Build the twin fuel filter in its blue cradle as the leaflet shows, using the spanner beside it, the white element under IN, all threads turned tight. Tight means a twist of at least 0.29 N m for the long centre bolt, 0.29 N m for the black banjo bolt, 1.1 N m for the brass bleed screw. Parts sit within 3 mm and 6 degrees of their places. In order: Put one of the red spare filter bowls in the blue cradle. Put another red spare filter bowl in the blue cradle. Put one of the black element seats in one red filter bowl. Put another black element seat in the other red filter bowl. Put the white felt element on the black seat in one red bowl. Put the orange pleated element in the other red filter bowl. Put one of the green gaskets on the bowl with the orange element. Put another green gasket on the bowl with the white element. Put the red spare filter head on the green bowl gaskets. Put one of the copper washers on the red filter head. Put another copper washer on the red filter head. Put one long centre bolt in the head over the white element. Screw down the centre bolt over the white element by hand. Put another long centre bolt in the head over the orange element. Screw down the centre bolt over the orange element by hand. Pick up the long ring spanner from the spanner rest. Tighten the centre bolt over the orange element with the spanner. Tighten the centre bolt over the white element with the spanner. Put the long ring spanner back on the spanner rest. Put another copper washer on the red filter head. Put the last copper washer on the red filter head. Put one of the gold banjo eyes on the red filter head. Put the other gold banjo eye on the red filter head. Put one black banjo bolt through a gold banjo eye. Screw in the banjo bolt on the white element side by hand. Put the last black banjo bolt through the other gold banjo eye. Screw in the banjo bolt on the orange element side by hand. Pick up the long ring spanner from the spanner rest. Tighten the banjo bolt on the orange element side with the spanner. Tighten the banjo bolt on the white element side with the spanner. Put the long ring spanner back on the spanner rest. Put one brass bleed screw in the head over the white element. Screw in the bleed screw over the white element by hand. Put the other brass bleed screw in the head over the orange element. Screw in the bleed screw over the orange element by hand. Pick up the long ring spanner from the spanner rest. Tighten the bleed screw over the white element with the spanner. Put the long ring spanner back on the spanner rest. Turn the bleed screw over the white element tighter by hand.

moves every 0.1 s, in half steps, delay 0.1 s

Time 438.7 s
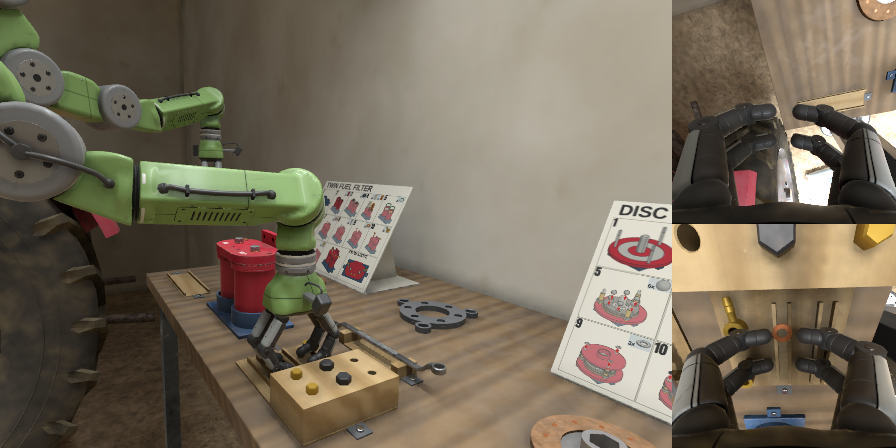C508 R483576390500600500416500445021t518482630i518519630m482519631r482481631e417499353 L406521542500600500533500406015t519515631i518484631m482485631r482516631e371471474

Rt500504500i500495500m500495500r500505500
Rt500499500i500498500m500495500r500505500
Rt500498500i500500499m500495500r500505500
Rm500495500r500505500
Ri500501500m500495500r500505500
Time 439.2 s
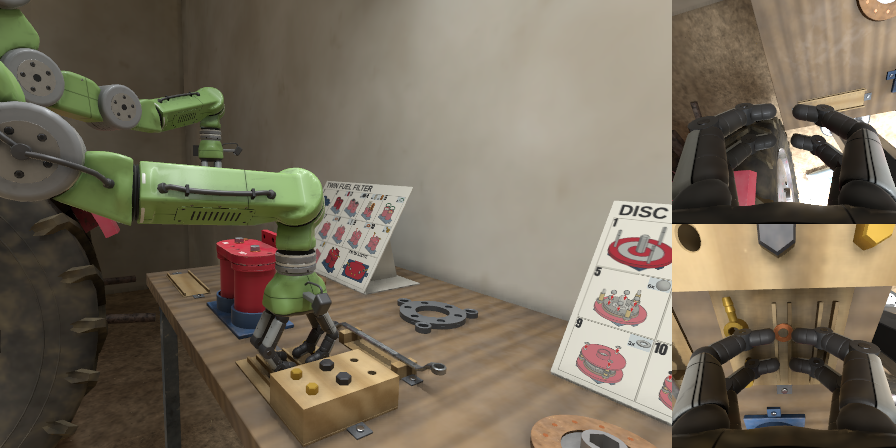C508 R483576390500600500416500445016t518483631i518515630m482511631r482489631e417499353 L406521542500600500533500406015t519515631i518484631m482485631r482516631e371471474

Rm500495500r500505500
Rm500495500r500505500
Rt500503500i500498500m500498499r500502499
Rt500506498i500494498m500496497r500504497
Rt500506498m500495496r500505496
